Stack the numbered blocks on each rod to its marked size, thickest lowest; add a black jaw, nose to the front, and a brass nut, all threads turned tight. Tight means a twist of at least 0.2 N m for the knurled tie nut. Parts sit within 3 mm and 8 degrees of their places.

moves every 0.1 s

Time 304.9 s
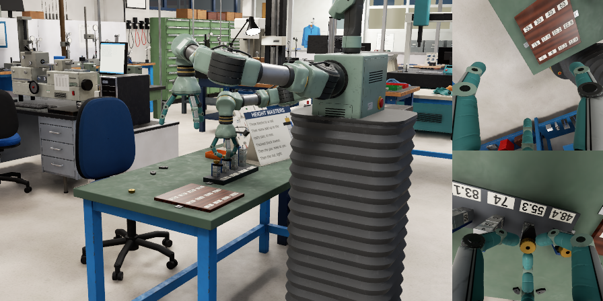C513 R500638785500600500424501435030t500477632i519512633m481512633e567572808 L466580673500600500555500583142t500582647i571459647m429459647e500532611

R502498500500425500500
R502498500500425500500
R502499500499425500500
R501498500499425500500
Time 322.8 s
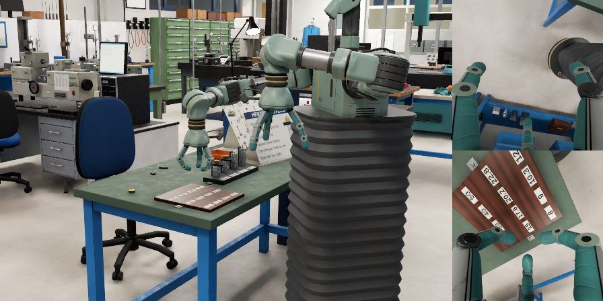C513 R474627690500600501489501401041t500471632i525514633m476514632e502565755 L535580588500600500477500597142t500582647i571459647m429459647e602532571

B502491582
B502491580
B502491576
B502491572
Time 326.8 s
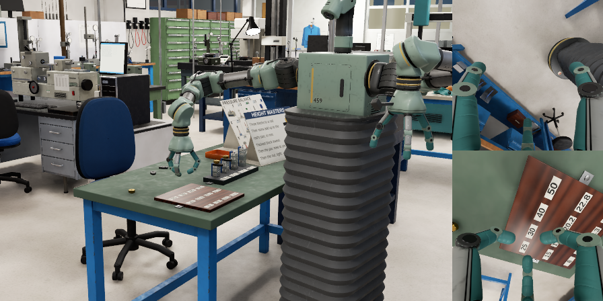C513 R457638721500600500576500435044t500470632i526515633m474515632e477559787 L612580574500600500427500568142t500582647i571459647m429459647e678532597

R469506564500493500500
R468506565500493500500
R469506565500493500500
R469506565500493500500
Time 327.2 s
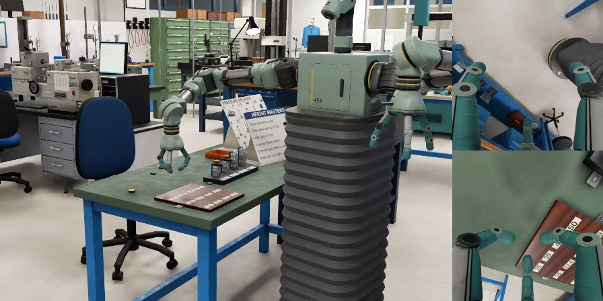C513 R447641742501600500581499441044t500470632i526515633m474515632e482555798 L612580574500600500427500568142t500582647i571459647m429459647e678532597

R469506564500493501500
R469505564500493501500
R469505564501493501500
R469505564501493500500
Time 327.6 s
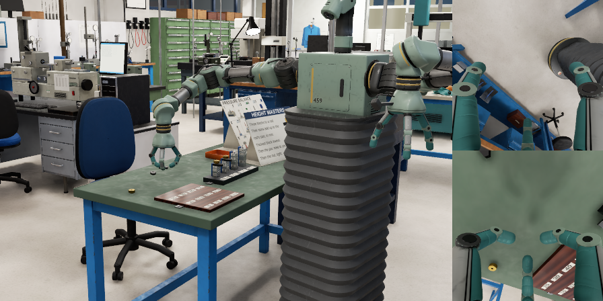C513 R437643762500600500585499447044t500470632i526515633m474515632e485553804 L612580574500600500427500568142t500582647i571459647m429459647e678532597

R470506563500493500500
R471505559500493501500
R474505553500494501500
R479505545500495501500
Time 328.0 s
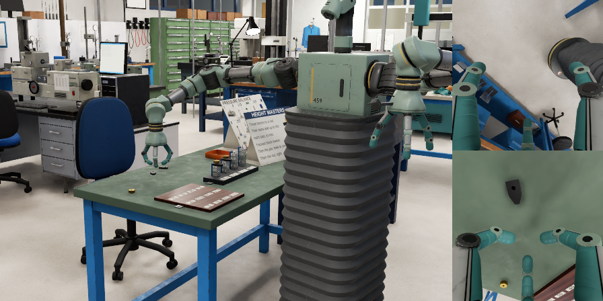C513 R427645782501600500589499454044t500470632i526515633m474515632e486554804 L612580574500600500427500568142t500582647i571459647m429459647e678532597

R483506536500496501500
R489508525500497501500
R493509516
R497507508501499500500
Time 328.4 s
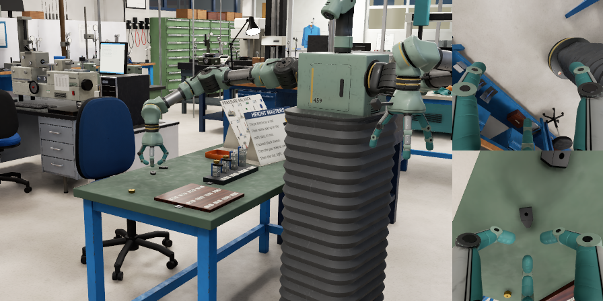C513 R422648791500600499590500457044t500470632i526515633m474515632e484557802 L612580574500600500427500568142t500582647i571459647m429459647e678532597

hold
hold
hold
hold
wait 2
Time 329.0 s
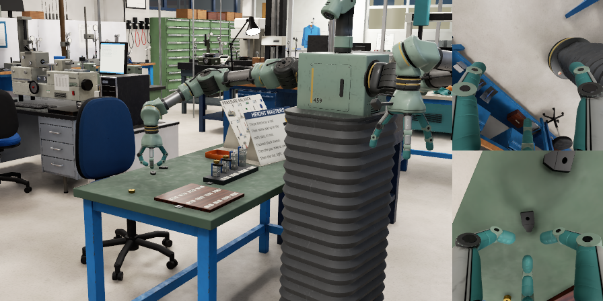C513 R422649792500600500590500457044t500470632i526515633m474515632e484558801 L612580574500600500427500568142t500582647i571459647m429459647e678532597

R502498499
R502498497
hold
R502498498
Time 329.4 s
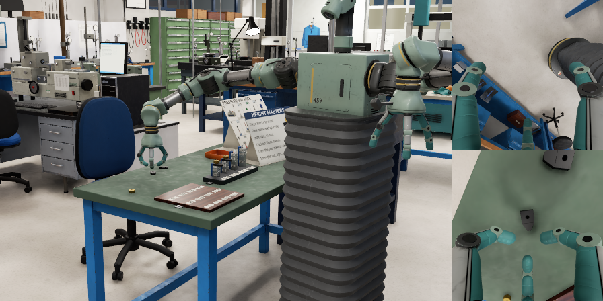C513 R422649791500600500590500457044t500470632i526515633m474515632e484558801 L612580574500600500427500568142t500582647i571459647m429459647e678532597

hold
hold
hold
R501502507500496500500
R501505512500492500500
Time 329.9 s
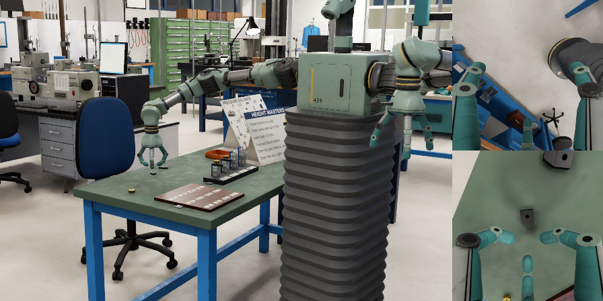C513 R422649791500600500591500458044t500470632i526515633m474515632e484558801 L612580574500600500427500568142t500582647i571459647m429459647e678532597

R501510516500490500500
R501513515500491500500
R501516511500493500500
R501518506
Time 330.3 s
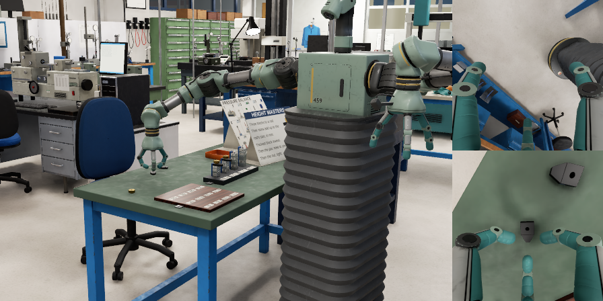C513 R422654796501600500595499467044t500470632i526515633m474515632e484561799 L612580574500600500427500568142t500582647i571459647m429459647e678532597

R501517503e496512487
R501514501
R501508500500500501500
hold
